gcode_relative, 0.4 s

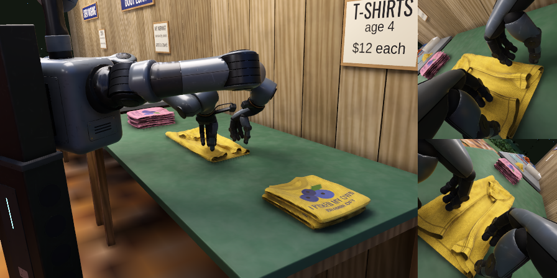R 551 -292 55, -1 0 -100, 34 94 0, 36, tips 17 21 124, 26 73 125, 6 73 125, -15 73 121. L 439 -235 56, 1 0 -100, -82 -57 -1, 36, tips 17 -21 124, 26 -73 125, 6 -73 125, -15 -73 121. Base. Camera -562 -904 441, 79 54 -29, 55 -83 -4

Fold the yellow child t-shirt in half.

T1 G91 G1 X-0.6 Y-0.8 Z-19.2 A0.0 B0.0 C0.0 S36.0
T2 G91 G1 X-3.2 Y-2.8 Z-19.4 A0.0 B0.0 C0.0 S35.9
